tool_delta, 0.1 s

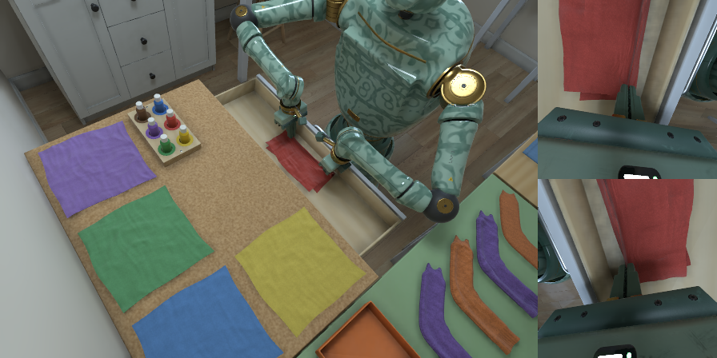R 184 924 768, 19 98 -8, -78 10 -61, 2. L 306 922 620, -4 98 20, 78 -10 62, 2. Base. Camera 1636, 9 85 52, 99 -11 0

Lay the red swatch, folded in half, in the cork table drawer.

R499500500501499500522 L499499499500500500522
